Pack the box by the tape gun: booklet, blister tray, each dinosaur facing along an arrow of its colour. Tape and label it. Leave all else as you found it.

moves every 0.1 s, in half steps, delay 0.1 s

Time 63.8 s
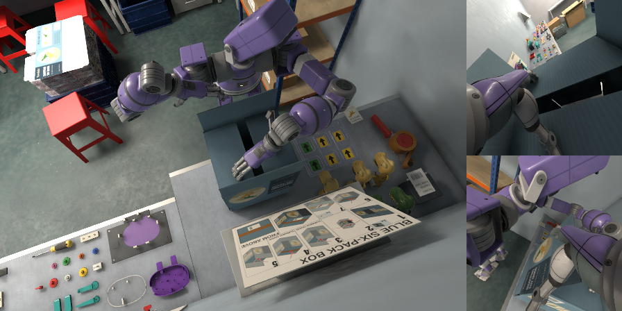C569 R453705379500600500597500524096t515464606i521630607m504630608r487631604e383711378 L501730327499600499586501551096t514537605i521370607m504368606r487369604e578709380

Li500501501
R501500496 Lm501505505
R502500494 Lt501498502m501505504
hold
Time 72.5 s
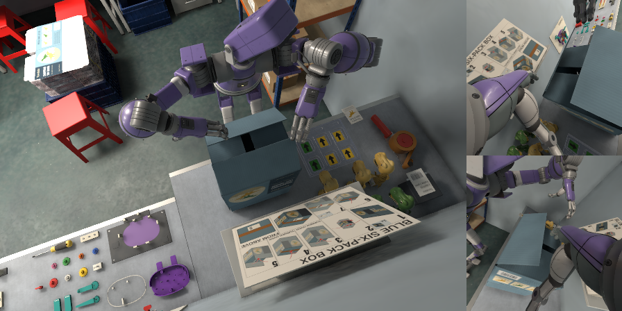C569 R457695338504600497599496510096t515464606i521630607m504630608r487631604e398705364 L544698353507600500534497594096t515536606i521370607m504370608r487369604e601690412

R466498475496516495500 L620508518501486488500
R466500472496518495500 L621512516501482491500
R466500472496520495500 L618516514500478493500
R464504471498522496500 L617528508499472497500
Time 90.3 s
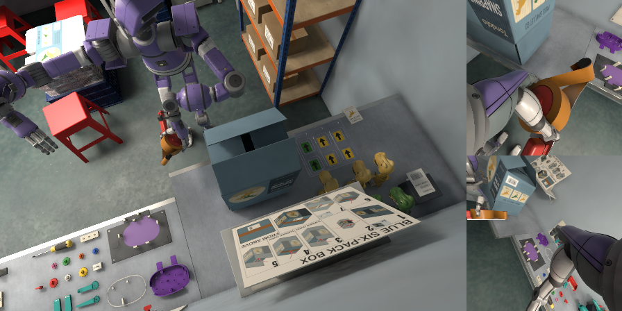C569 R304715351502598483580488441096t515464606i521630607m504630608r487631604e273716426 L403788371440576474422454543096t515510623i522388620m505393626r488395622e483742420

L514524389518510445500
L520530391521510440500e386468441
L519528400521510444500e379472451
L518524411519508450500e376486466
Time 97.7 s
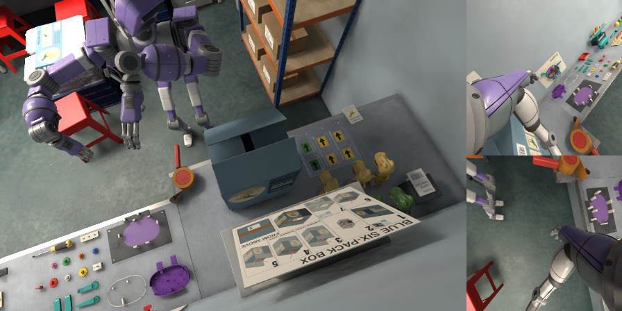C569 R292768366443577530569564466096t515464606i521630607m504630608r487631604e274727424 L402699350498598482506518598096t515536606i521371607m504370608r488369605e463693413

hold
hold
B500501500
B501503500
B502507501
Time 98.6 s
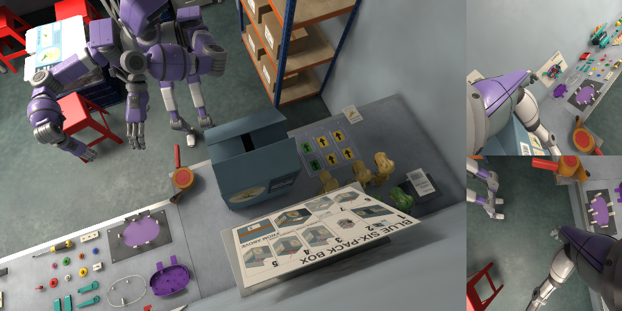C569 R298769365443577530569564466096t515464606i521630607m504630608r487631604e278727423 L407699350498598482506518598096t515536606i521371607m504370608r488369605e467693413

B507523503
B507526502
B508528502
B508530503
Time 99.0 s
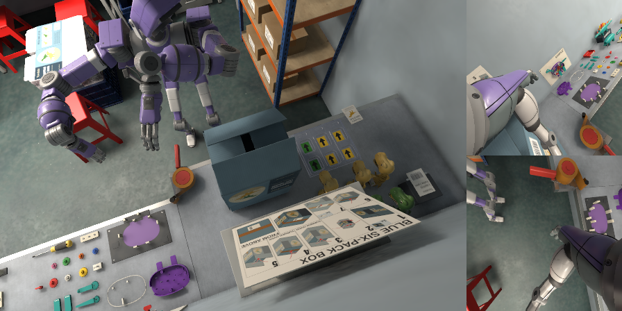C569 R310769363443577529569564467096t515464606i521630607m504630608r487631604e289727421 L419699348498598482505518598096t515536606i521371607m504370608r488369605e478693412

B509533504
B510535504
B511536504
B511537504
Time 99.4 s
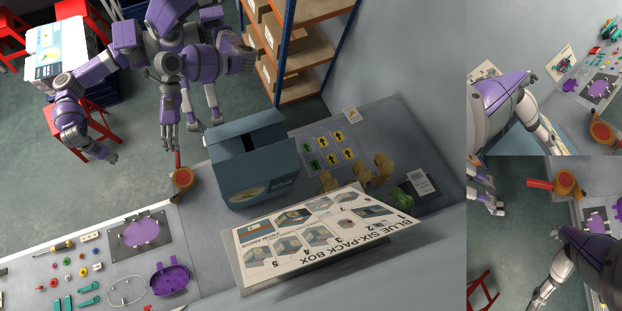C569 R327769360442577528569564467096t515464606i521630607m504630608r487631604e305727418 L436699347499598482504518598096t515536606i521371607m504370608r488369605e494693411

B510537504
B510538504
B511538504
B511538504
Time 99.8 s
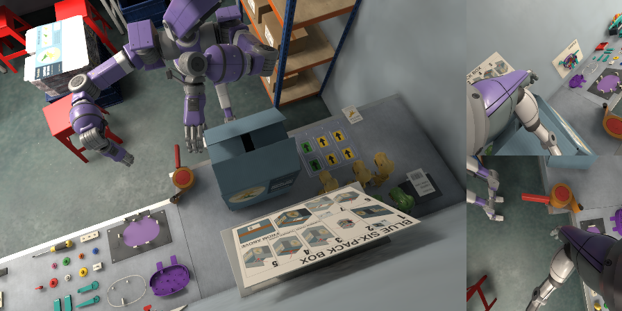C569 R345769357442577528570564468096t515464606i521630607m504630608r487631604e323727414 L455699345499598482503518598096t515536606i521371607m504370608r488369605e512693410

B511538504
B511537504
B511537503
B510535503
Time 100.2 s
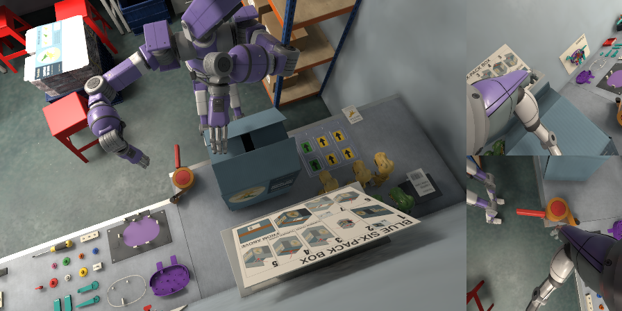C569 R364768354442577527570564469096t515464606i521630607m504630608r487631604e341727411 L474699343499598482502518598096t515536606i521371607m504370608r488369605e530693409

B509533503
B508531504
B508529503
B508527503
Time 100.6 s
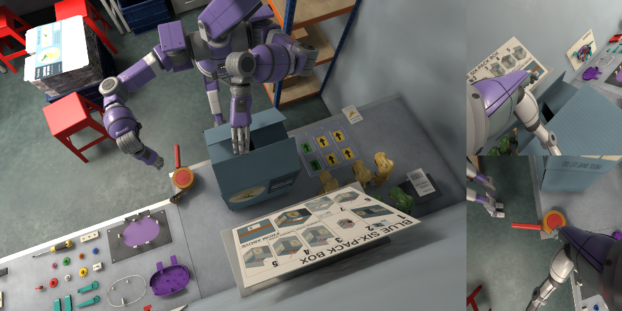C569 R380769352441577526570564470096t515464606i521630607m504630608r487631604e357727409 L490699342499598482501518598096t515536606i521371607m504370608r488369605e546693409

B507524503
B506521502
B505518502
B504515502
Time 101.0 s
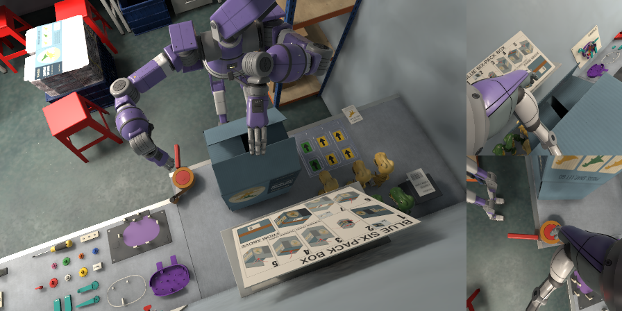C569 R392768351441576526571564470096t515464606i521630607m504630608r487631604e369727407 L502699341499598482500518598096t515536606i521371607m504370608r488369605e558693408

B503512501
B503508500
B502504500
hold
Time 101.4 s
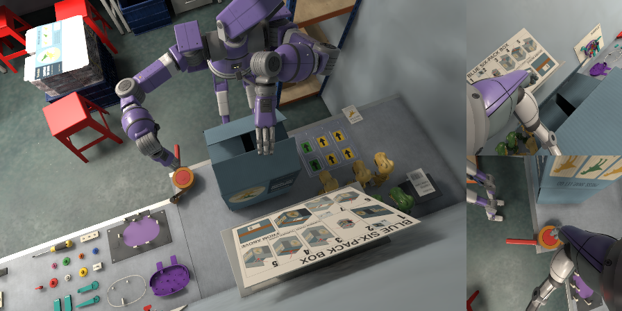C569 R397768350441576526571564471096t515464606i521630607m504630608r487631604e374727406 L507699341499598482500518598096t515536606i521371607m504370608r488369605e564693408

hold
hold
hold
hold
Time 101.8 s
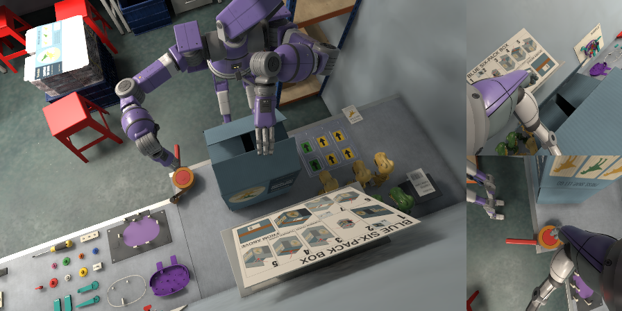C569 R397769350441577526571564471096t515464606i521630607m504630608r487631604e375727406 L507699341499598482500518598096t515536606i521371607m504370608r488369605e564693408

hold
hold
B498500503
B492500513
B485499524
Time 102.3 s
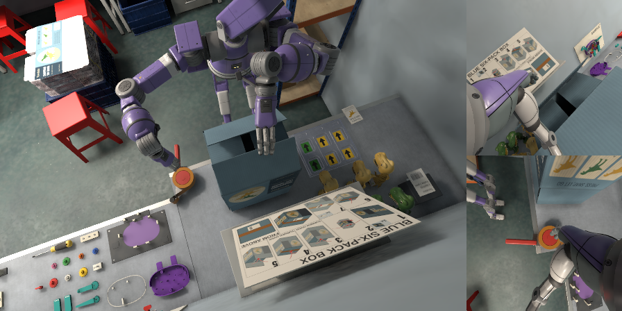C569 R398769350441577526571564471096t515464606i521630607m504630608r487631604e375727406 L508699341500598482499518598096t515536606i521371607m504370608r488369605e564693409

B483499527
B489500517
hold
hold
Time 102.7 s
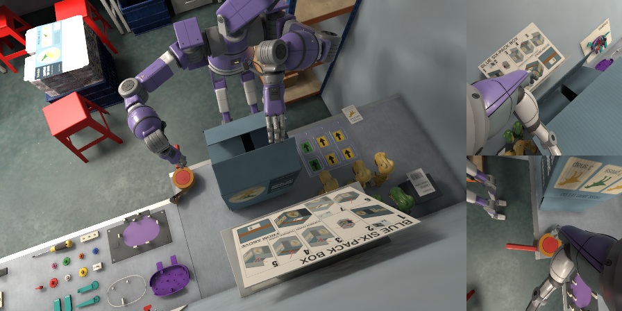C569 R404768352439577521573564475096t515464606i521630607m504630608r487631604e378727405 L515698351501598481493519598096t515536606i521371607m504370608r488369605e567693420

hold
hold
hold
hold
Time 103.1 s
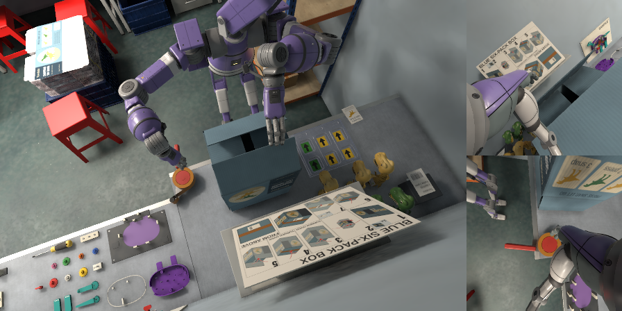C569 R404768350440577522572564475096t515464606i521630607m504630608r487631604e378727405 L515699349501598482493518598096t515536606i521371607m504370608r488369605e567693419

hold
hold
hold
R498514511498492506500
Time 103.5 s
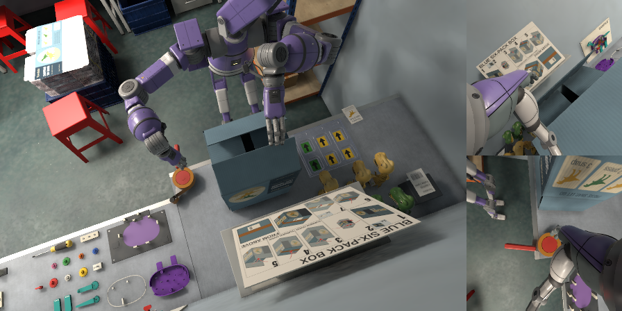C569 R404769350440577522572564475096t515464606i521630607m504630608r487631604e378727405 L515699349501598482493518598096t515536606i521371607m504370608r488369605e567693419

R497534519497484512500
R493562532497476519500
R492586545499472523500
R493606553501468527500
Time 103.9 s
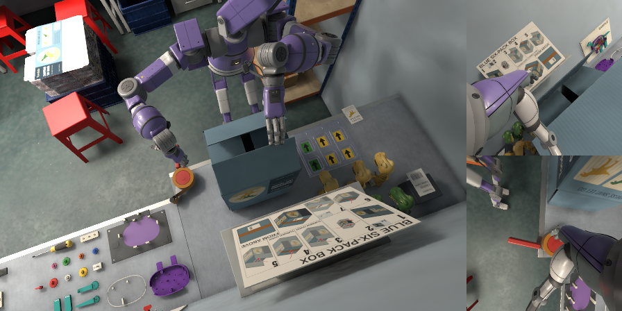C569 R403778355429570511568572484096t515464606i521630607m504630608r487631604e376729407 L515699349501598482493518598096t515536606i521371607m504370608r488369605e567693419

R493614553504468527500
R494610549505470525500
R496600543506474523500
R498576532505480518500
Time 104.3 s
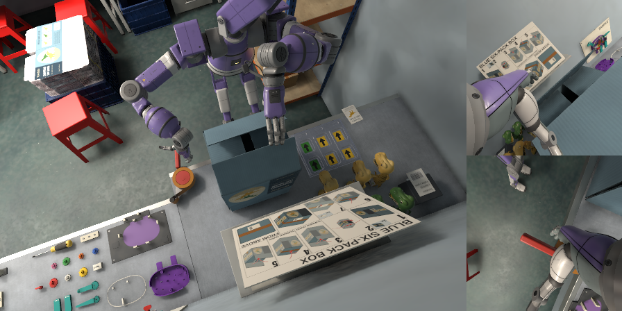C569 R401801366416554495554584500096t515464606i521630607m504630608r487631604e374735410 L515699349501598482493518598096t515536606i521371607m504370608r488369605e567693419

R498546521502486511500e506510494
R499524512501492506500
hold
hold
